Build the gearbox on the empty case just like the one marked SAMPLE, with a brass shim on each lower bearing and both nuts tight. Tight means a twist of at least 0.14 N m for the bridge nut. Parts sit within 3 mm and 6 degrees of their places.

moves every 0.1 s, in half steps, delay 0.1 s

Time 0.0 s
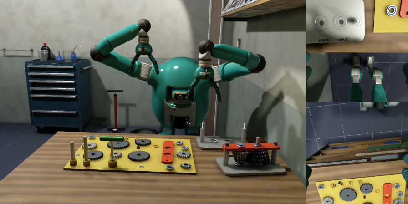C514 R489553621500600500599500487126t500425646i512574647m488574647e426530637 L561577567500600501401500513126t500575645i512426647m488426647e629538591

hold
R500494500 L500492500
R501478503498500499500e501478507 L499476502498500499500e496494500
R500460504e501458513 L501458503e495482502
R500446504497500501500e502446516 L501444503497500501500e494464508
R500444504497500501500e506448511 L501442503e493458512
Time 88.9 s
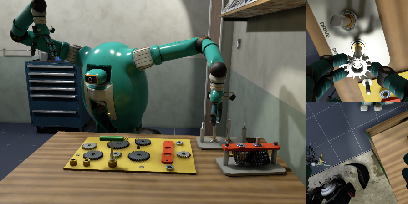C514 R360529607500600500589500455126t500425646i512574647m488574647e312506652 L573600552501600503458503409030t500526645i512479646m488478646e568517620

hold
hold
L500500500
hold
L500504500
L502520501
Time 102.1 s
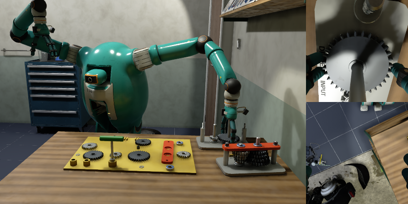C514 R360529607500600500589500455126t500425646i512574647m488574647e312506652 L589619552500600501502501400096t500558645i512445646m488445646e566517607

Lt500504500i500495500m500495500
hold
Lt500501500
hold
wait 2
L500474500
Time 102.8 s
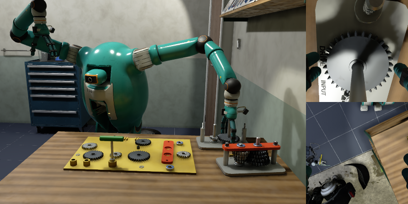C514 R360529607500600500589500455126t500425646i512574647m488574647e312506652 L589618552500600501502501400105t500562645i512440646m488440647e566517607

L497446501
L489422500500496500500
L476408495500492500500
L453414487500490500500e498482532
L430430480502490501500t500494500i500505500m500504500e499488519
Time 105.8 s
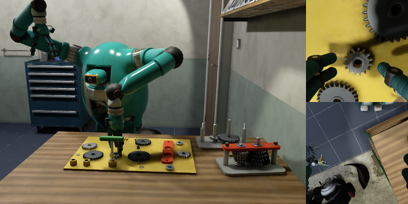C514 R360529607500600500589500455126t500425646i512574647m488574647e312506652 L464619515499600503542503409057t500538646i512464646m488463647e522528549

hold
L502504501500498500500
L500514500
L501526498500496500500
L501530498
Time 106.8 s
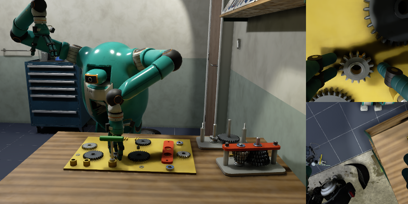C514 R360529608500600500589500455126t500425646i512574647m488574647e312506652 L464624515499600502544502410057t500538645i512464646m488464646e521531548

Lt500495500i500505500m500505500
Lt500495500i500505500m500505500
Li500505500m500505500
Lt500499500i500505500m500505500
Lt500501500i500505500m500505500
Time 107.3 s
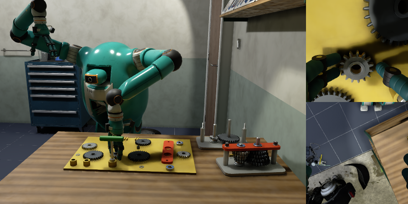C514 R360530608500600500589500455126t500425646i512574647m488574647e312506652 L464624515499600501544502410049t500536646i512470646m488469647e521531548

Li500505500m500505500
Li500505500m500505500
Li500505500m500505500
Li500505500m500505500
Li500505500m500505500
Li500505500m500505500
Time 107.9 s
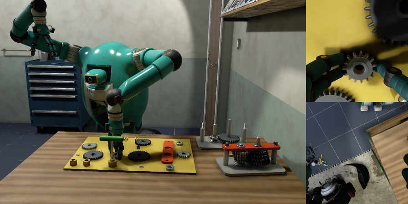C514 R360529608500600500589500455126t500425646i512574647m488574647e312506652 L464624515499600502544502410045t500537645i512475647m488474647e521531548

Li500505500m500505500
Li500501500m500501500
Lt500495499i500503499m500503499
Lt500491498i500505498m500506498
Lt500489498i500507498m500508498
hold
Lt500490499i500506499m500508498
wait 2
L502498501
L506486502
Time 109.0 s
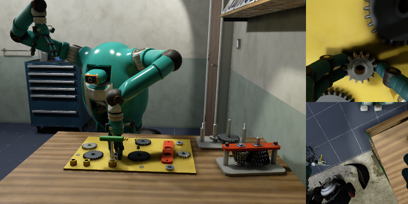C514 R360529608500600500589500455126t500425646i512574647m488574647e312506652 L464624515499600502544502410040t500535645i512479646m488477646e521531548

L521464507500504500500
L540450514500508500500
L565452527500510500500
L586458533500512500500
L594464534500512500500
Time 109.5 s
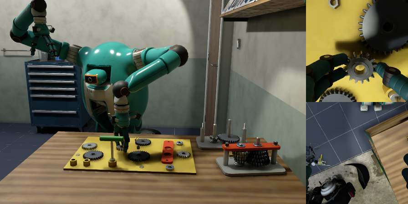C514 R360529607500600500589500455126t500425646i512574647m488574647e312506652 L472615518499600502539502408040t500535645i512479646m488477646e530526553

L596470535503512499500
L597474538503514499500
L599476538501514498500
L599476538501512498500
L598474536501512498500
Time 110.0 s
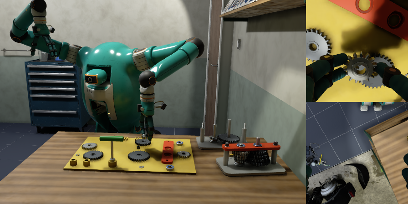C514 R360529607500600500589500455126t500425646i512574647m488574647e312506652 L498607528500600502528502404040t500535645i512479646m488477646e550518572

L598474536500512500500
L597476538500514500500
L597476538503514499500e533486583
L597474538503512499500
L598474536500512500500
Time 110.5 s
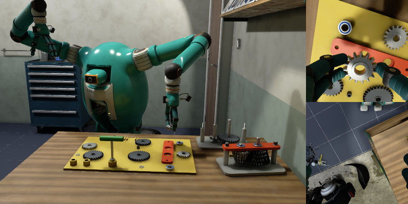C514 R360529607500600500589500455126t500425646i512574647m488574647e312506652 L525600538500600501516501401040t500535645i512479646m488477646e561512595

L597476538500514500500
L597478538501514498500
L599482538501512498500e508498564
L598490536502512501500e507502557
L590500533500512500500e503502545
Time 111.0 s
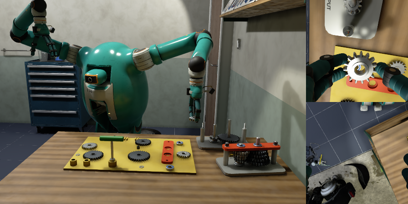C514 R360529607500600500589500455126t500425646i512574647m488574647e312506652 L551594548501600501504501400040t500535645i512479646m488477646e565510616

L567518526501508498500
L537528515501504498500
L515520506
hold
hold
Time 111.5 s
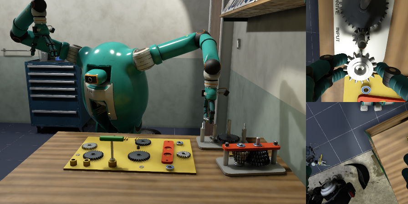C514 R360529607500600500589500455126t500425646i512574647m488574647e312506652 L566597554500600502498502400040t500535645i512479646m488477646e566510621

hold
L514500497
L529502497
L533506498
L529510499
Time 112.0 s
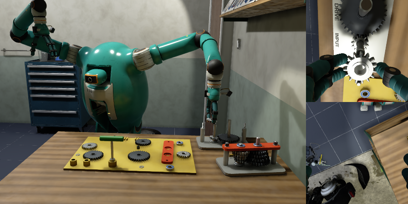C514 R360529607500600500589500455126t500425646i512574647m488574647e312506652 L570598553501600502498502400040t500535645i512479646m488477646e566510621

L518512499
L507514499
L500512500
L500510500
L500508500
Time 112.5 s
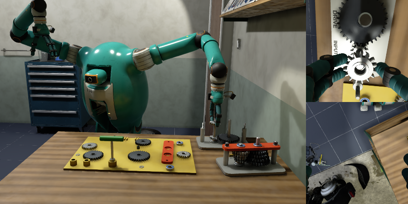C514 R360529607500600500589500455126t500425646i512574647m488574647e312506652 L573601553501600502498502400040t500535645i512479646m488477646e566511619

hold
hold
hold
L500522500e504510495
L500544500
L500548500
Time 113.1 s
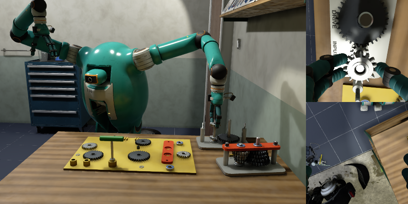C514 R360529607500600500589500455126t500425646i512574647m488574647e312506652 L573604553501600502498502400040t500535645i512479646m488477646e566511618

L502542501
L500532500
L500524500t500493499i500505499m500506499
L499514502t500498500i500502500m500502500
Lt500501500i500499500m500499500
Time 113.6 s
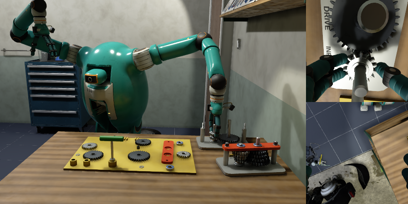C514 R360529607500600500589500455126t500425646i512574647m488574647e312506652 L574614553501600502498502400040t500535645i512479646m488476646e566513612

Lt500502500i500498500m500498500
Lt500503500i500496500m500497500
Lt500504500i500496500m500496500
Lt500504500i500488500m500491500
Lt500501500i500490500
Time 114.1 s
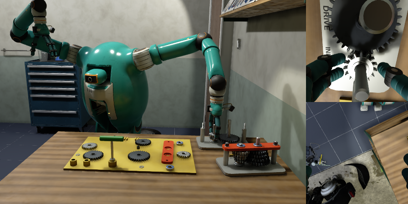C514 R360529607500600500589500455126t500425646i512574647m488574647e312506652 L573615553501600502498502400047t500539645i512475647m488473647e566513612

Lt500497500
Lt500496500
hold
Lt500498500
hold
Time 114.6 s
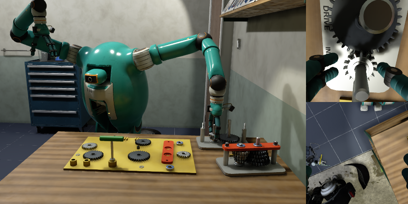C514 R360529607500600500589500455126t500425646i512574647m488574647e312506652 L573615553501600502498502400054t500537645i512466647m488465647e566513612

hold
L500474500
L496446498t500499500
L483424493e501494535
L464416483t500504500i500495500m500496500
L439430470t500512500i500487500m500487500
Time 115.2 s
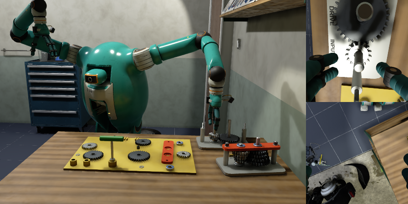C514 R360529607500600500589500455126t500425646i512574647m488574647e312506652 L571603552501600501498501400054t500536646i512465647m488465647e566512617

L416454461t500520500i500480500m500480500
L404480454500502500500t500519500i500481500m500481500
L402498453
L402510453e492512434
L402516453
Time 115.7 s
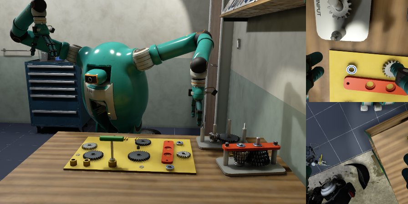C514 R360529607500600500589500455126t500425646i512574647m488574647e312506652 L548595541501600501497502400098t500559646i512443647m488443647e565510610

L401516453499500502500
L402518455
L400516454499502502500
L402516455
L402518453
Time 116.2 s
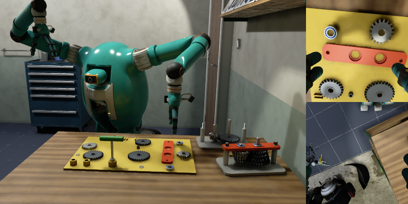C514 R360529607500600500589500455126t500425646i512574647m488574647e312506652 L521599529500600502496502400100t500559646i512442647m488442647e559513589

L402520453
L404526454
L407534457e440518425
L415548461
L428558466
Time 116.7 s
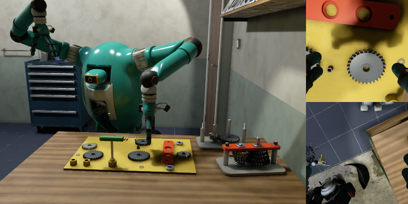C514 R360530607500600500589501455126t500425646i512574647m488574647e312506652 L495607517500600502496502400100t500559646i512442647m488442647e545519567

L455560479497500501500
L478550491
L494530498
hold
hold
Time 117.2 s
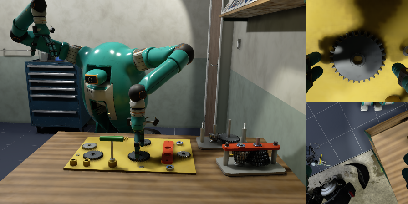C514 R360529607500600500589500455126t500425646i512574647m488574647e312506652 L487619513500600501496501400100t500559646i512442647m488442647e535525557

hold
L500512500
L498524499
L500526500
L500522500
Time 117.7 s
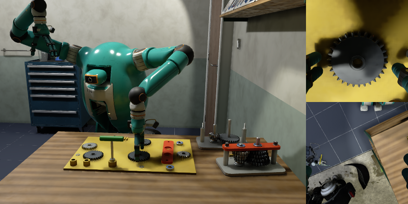C514 R360529607500600500589500455126t500425646i512574647m488574647e312506652 L487622513500600501496501400100t500559646i512442647m488442647e534526556

L500512500
hold
Lt500494500i500504500m500504500
hold
Li500504500m500505500
Li500505500m500505500
Li500505500m500505500
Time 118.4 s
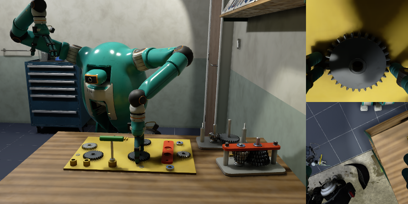C514 R360529607500600500589500455126t500425646i512574647m488574647e312506652 L486624513500600501496501400093t500555645i512444647m488445646e534528555

Lt500502500i500505500m500506500
Li500506500m500506500
Li500506500m500506500
Li500506500m500506500
Lt500501500i500506501m500506501
Li500506501m500506501
Lm500506501
Li500501500
Lt500493500i500503500m500503500
Lt500484500i500509500m500509500
Lt500477499i500516499m500516499
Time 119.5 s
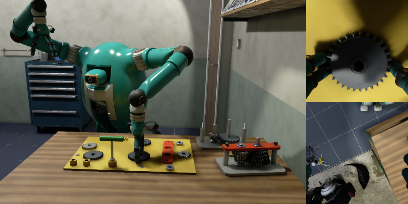C514 R360529607500600500589500455126t500425646i512574647m488574647e312506652 L486624513500600502496502400086t500555646i512451647m488452646e534528555

Lt500477499i500519499m500519499
Lt500477499i500521499m500521499
hold
Lt500477498
Lt500476498
L501498498
L501488498
L512472503
L529452510
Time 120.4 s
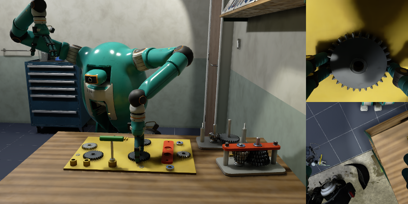C514 R360530607500600500589500455126t500425646i512574647m488574647e312506652 L487624513500600502496502400082t500553645i512453647m488454647e534527556

L553442519
L577446529
L590456535
L595464537
L597466538
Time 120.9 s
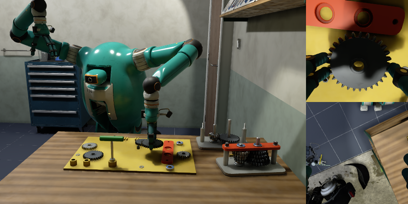C514 R360529607500600500589500455126t500425646i512574647m488574647e312506652 L502611519500600500496500400082t500553645i512453647m488454647e547520568

L597468538
L597468538
L597468538
L597468538501498498500
L599470538e525488571
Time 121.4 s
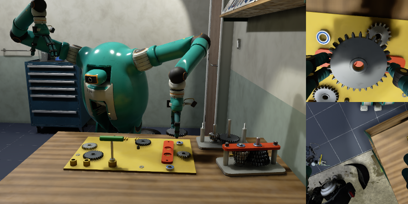C514 R360529607500600500589500455126t500425646i512574647m488574647e312506652 L528602529500600500496500400082t500553645i512453647m488454647e559513589

L597470538e521492569
L595468537e516492565
L597470538e512494559
L598468536500500500500
L597470538
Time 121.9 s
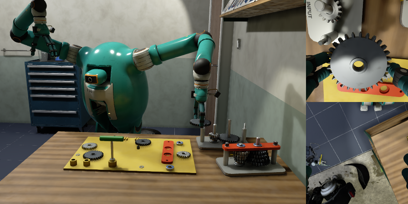C514 R360529607500600500589500455126t500425646i512574647m488574647e312506652 L555595539500600500497500400082t500553645i512453647m488454647e564511608

L597472538
L597478538
L597488538e505506526
L582502532e505510515
L552520521500498500500e504510502
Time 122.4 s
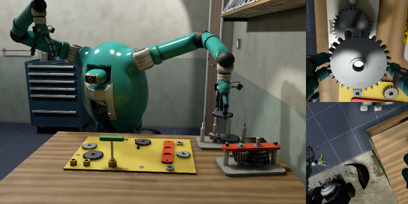C514 R360529607500600500589500455126t500425646i512574647m488574647e312506652 L581589549500600500497500400082t500553645i512453647m488454647e566510618

L525522508
L508510501
L500500500
hold
hold
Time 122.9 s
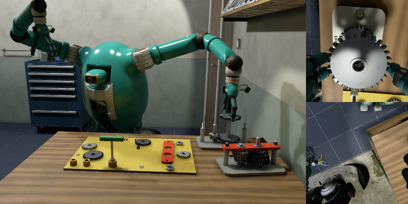C514 R360529607500600500589500455126t500425646i512574647m488574647e312506652 L589593551500600500498500400082t500553645i512453647m488454647e566511618

L499502502
L498508504
L498510504
L500510500500502500500
hold
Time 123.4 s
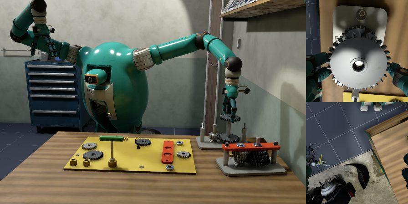C514 R360529607500600500589500455126t500425646i512574647m488574647e312506652 L589595552500600500498500400082t500553645i512453647m488454647e566512618

L500500500
hold
hold
L499520502
L500544500
L498556499
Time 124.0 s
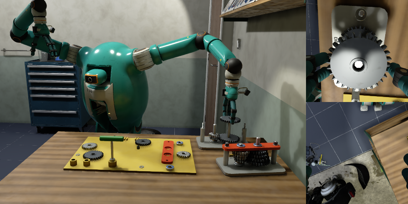C514 R360529607500600500589500455126t500425646i512574647m488574647e312506652 L589598552500600500497500400082t500553645i512453647m488454647e566512617

L498558499
L500548500501498498500e502514479
L500536500
L500526500
L499522502t500482500i500514499m500514499
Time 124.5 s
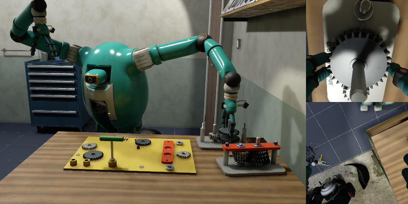C514 R360529607500600500589500455126t500425646i512574647m488574647e312506652 L589612552500600501498501400082t500553645i512453647m488454647e566515611

L500512500t500494500i500505500m500505500
Lt500501500i500499500m500499500
Lt500502500i500498500m500498500
Lt500502500i500497500m500497500
Lt500503500i500496500m500496500
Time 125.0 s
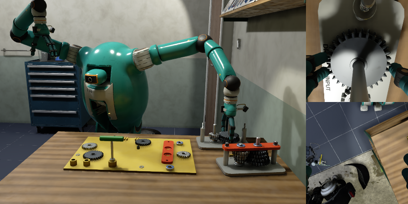C514 R360529607500600500589500455126t500425646i512574647m488574647e312506652 L589615552500600501498501400086t500555645i512451647m488452647e566515609

Lt500504500i500494500m500492500
Lt500502500m500494500
hold
Lt500499500
Lt500499500
hold
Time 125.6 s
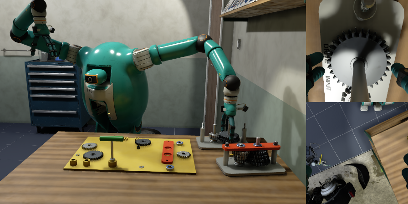C514 R360529607500600500589500455126t500425646i512574647m488574647e312506652 L589615552500600501498501400095t500557645i512445647m488445647e566515610

hold
L500476500
L496450498
L484426491499502502500
L469416481t500495500i500504500m500503500e500488526
L446430467500504500500t500488500i500511500m500511500
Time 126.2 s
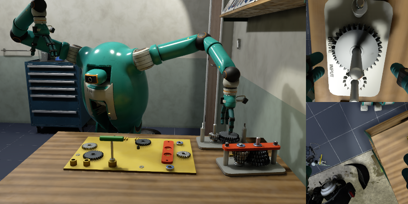C514 R360529607500600500589500455126t500425646i512574647m488574647e312506652 L586603551500600500497500400095t500557645i512445647m488445647e566513614

L428452453t500488500i500511500m500511500
L417476444502504501500i500510500m500510500
L412494440502504501500t500495500i500505500m500504500
L410506441502504501500t500506500i500501500
L411512442t500497500i500507499m500507499
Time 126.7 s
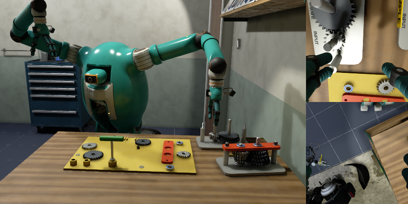C514 R360529607500600500589500455126t500425646i512574647m488574647e312506652 L566594537500600501493501400070t500544646i512457647m488457647e565511608

L411518442500504500500t500498500i500501500m500502500
L413526443500504500500t500496500
L417536444500504500500m500498500
L424548449t500499500
L435564458499504502500
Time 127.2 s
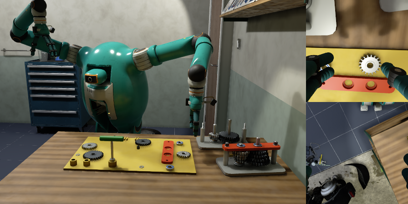C514 R360529607500600500589500455126t500425646i512574647m488574647e312506652 L543602522500600502490502401067t500543646i512459647m488459647e560513590

L451574467
L472568480498502499500
L489552491
L496528498
hold
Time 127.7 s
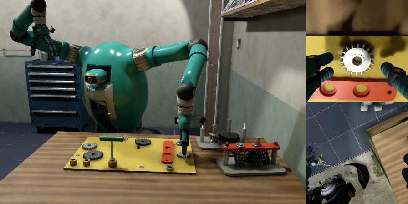C514 R360529607500600500589500455126t500425646i512574647m488574647e312506652 L534618516500600502488502401067t500543646i512459647m488459647e553519575

L500500500
hold
L500502500
L500514500
L499526502e490504487
L499528502
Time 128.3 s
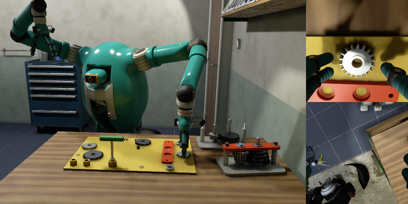C514 R360529607500600500589500455126t500425646i512574647m488574647e312506652 L534621516500600501488501401067t500543646i512459647m488459647e552520575

L498522499
L500514500
hold
Lt500495500i500505500m500505500
hold
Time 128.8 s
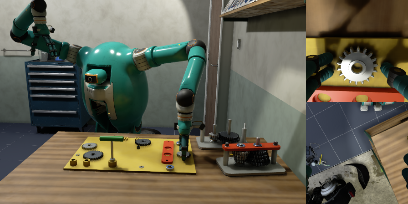C514 R360529608500600500589500455126t500425646i512574647m488574647e312506652 L534624516500600501489501401067t500543645i512458647m488458646e551521572

Lm500505500
Lt500495500i500505500m500505500
Lt500495500i500505500m500505500
Lt500495500i500505500m500505500
Lt500495500i500505500m500505500
Lt500495500i500505500m500505500
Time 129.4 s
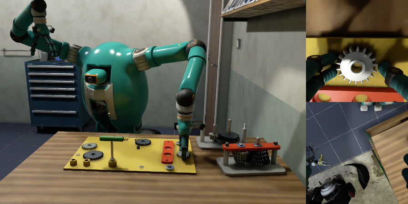C514 R360529607500600500589500455126t500425646i512574647m488574647e312506652 L533624516500600501489501401057t500538646i512463647m488464646e551521573

Lt500495500i500505500m500505500
Lt500495500i500505500m500500501
Lt500499500i500501500
Lt500496499i500502499m500503499
Lt500492498i500505499m500506499
Lt500489498i500507499m500508499
Li500507499
Li500508499m500509499
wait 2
L500496500
L501482503
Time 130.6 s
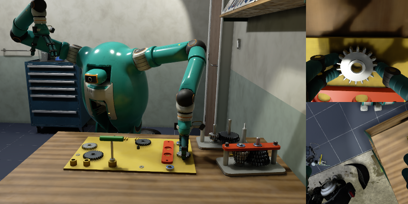C514 R360529608500600500589500455126t500425646i512574647m488574647e312506652 L533624516500600501489501401050t500535645i512468646m488467646e551521573

L508454508500498500500
L516432519
L532424539500496500500
L546428556500496500500
L559438567502494501500
